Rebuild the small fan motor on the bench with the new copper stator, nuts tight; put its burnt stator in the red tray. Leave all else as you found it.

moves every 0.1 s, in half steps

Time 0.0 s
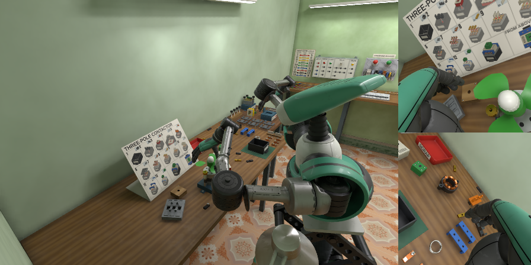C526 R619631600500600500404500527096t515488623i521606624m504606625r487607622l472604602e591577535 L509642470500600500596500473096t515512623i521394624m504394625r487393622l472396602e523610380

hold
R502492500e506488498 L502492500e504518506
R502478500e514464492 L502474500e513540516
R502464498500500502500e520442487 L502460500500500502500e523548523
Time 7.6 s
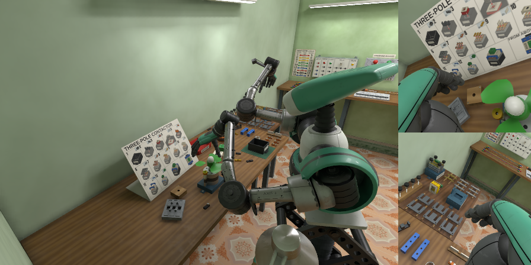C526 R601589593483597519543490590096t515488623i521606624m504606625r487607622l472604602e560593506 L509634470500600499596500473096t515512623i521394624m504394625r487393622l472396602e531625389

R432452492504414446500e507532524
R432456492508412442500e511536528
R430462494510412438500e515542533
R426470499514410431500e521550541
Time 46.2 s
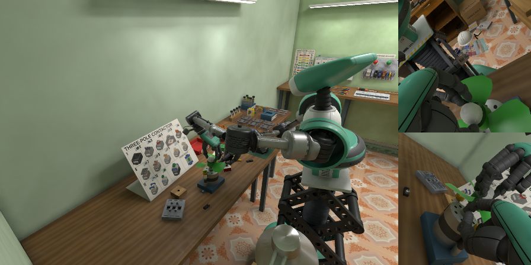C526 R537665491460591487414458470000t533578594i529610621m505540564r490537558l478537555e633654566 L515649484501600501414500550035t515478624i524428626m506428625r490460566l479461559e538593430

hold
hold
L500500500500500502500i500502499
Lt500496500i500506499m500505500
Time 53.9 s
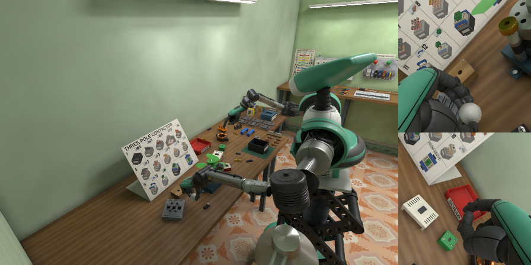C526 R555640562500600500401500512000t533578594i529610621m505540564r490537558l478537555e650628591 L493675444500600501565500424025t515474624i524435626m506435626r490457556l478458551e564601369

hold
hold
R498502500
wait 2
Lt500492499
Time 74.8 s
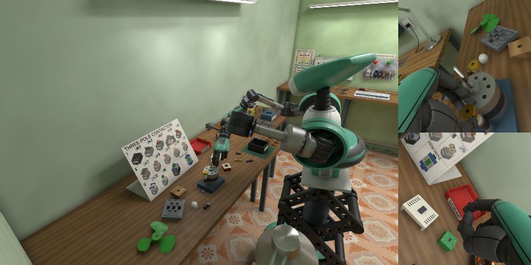C526 R555641562500600500401500512000t533578594i529610621m505540564r490537558l478537555e650628591 L523663494488598486527517595015t517469624i525439626m506439625r490457556l478458551e543586449

Lt501483495i497511496m500509496
L502500498498504500500t500492498i498505498m500505498
L500498498498508498500t500501500i500500499m499500500
L500498498496532496500i500499500m500499500e502482494
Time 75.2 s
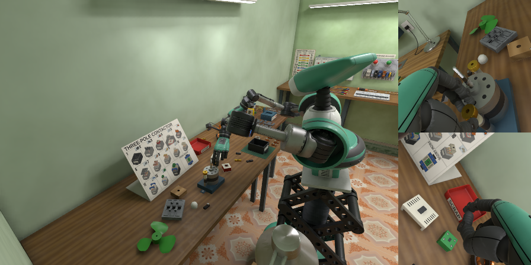C526 R555641562500600500401500512000t533578594i529610621m505540564r490537558l478537555e650628591 L523663494489598485531517594018t517471624i525438625m505439625r490457556l478458551e543586449

L500498498492566490500t500501500i500499500m500498500
L500498498488592486500t500501500i500498500m501498500
L500500500485606484500t499502500i500497500m500497500e498458450
L500500498487612484500t499502500
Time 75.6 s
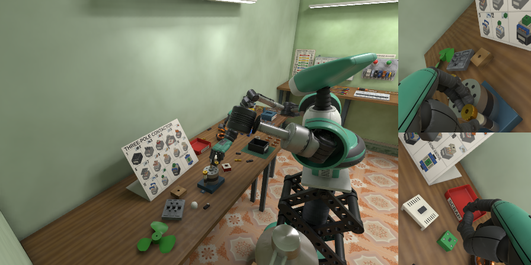C526 R555641562500600500401500512000t533578594i529610621m505540564r490537558l478537555e650628591 L523663494489598485577518561022t518473624i525435626m506436625r490457556l478458551e543579443

L500498498487612484500e501456422
L502500500487612484500t499500500i499498500m500498500r500502504l500501504e495486400
L502500502485612482500t498499500l500501503e490518380
L500498500487612482500t498500500r500502507l501502506e495536368
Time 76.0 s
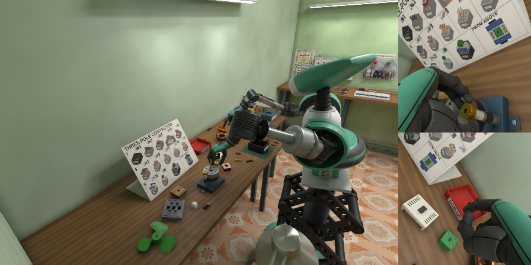C526 R555641562500600500401500512000t533578594i529610621m505540564r490537558l478537555e650628591 L523663494489598484596507474025t516473624i524433626m506433625r490459559l478459554e542576423

L498498498487612484500r500500504l500501503e506536372
L500498498489608484500r500500504l500500503
L500496500490600486500r500500502l500500502
L498500500490590486500r500500502e515494459
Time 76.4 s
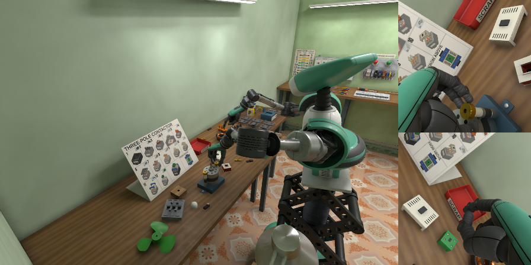C526 R555641561500600500401500512000t533578594i529610621m505540564r490537558l478537555e650628591 L523663493488598484553493415026t515474624i524432626m506433625r490459564l478460558e544581402

L496498500492582486500m501500500r500500502
L498498500492578486500m501500500r500501501l501500501
L498498500492576488500r500501501
L498498500492580488500
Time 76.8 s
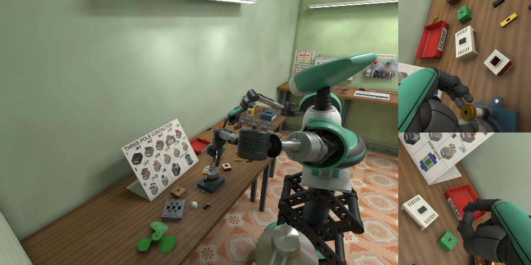C526 R555641562500600500401500512000t533578594i529610621m505540564r490537558l478537555e650628591 L523663494488598485500485401026t515474624i524432626m507433625r490460566l479461559e545581400

L500498500492582488500
L502500502490590486500
L502500502487602484500
L502500502487610482500e477528585
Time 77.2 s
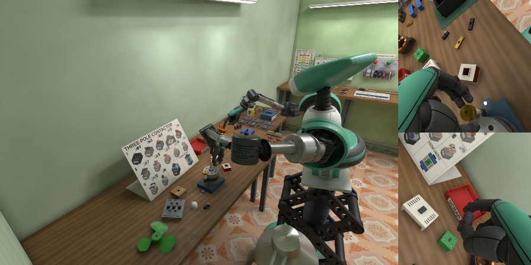C526 R555641561500600500401500512000t533578594i529610621m505540564r490537558l478537555e650628591 L523663493488598485445481419026t515474624i524432626m507433625r490460566l479460559e540590408

L500500502487614482500
L500498502485614484500e490516608
L502500500485614484500
L502500500485614484500e506508608
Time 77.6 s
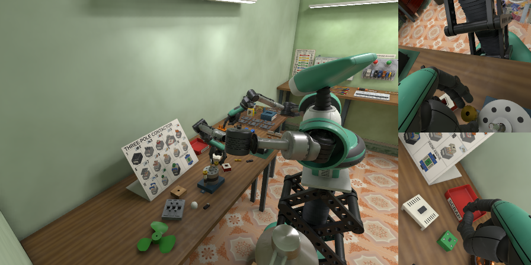C526 R555641562500600500401500512000t533578594i529610621m505540564r490537558l478537555e650628591 L523663494489598486402487486027t515474624i524432626m507433625r490460566l479460559e538594428

L500500500485614484500
L500498500486594488500
L500500500492550496500
L500500498496516500500
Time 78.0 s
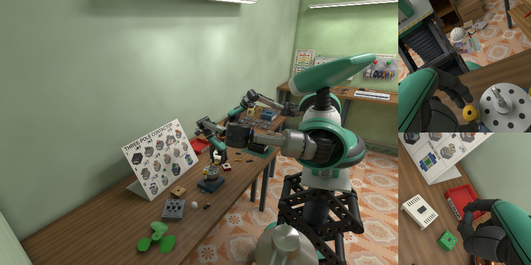C526 R555641562500600500401500512000t533578594i529610621m505540564r490537558l478537555e649628591 L523663494489598486412497547027t515474624i524432626m507433625r490460566l479460559e540596443

L498500496498502502500
Lt500499500
Lt500499500i499506500m500505500
L500498500t500499500
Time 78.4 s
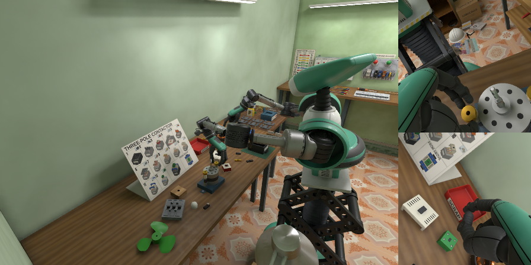C526 R555641562500600500401500512000t533578594i529610621m505540564r490537558l478537555e649628591 L523663494488598485412497547024t515474624i524435626m507435625r490460566l479460559e540596443

Lt500501500i500506500m500505500
Lt500501500i500506500m500505500
Li500506500m500505500
Lt500498500i500502499m500501499
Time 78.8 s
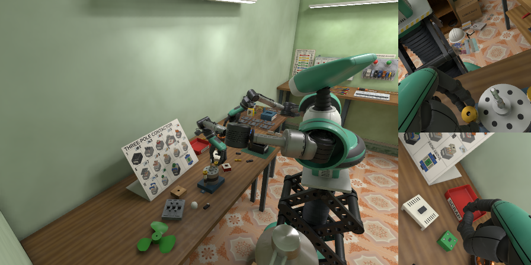C526 R555641562500600500401500512000t533578594i529610621m505540564r490537558l478537555e649628591 L523662494488598485412497547021t515475624i524440626m507439626r490460566l479460559e540595443

Lt501492499i499504498m499503498r500500499
Lt501485497i499507497m499506497r500500497l500500497
R500500500 Lt501482495i498510496m499508496
Lt501484495r500500497
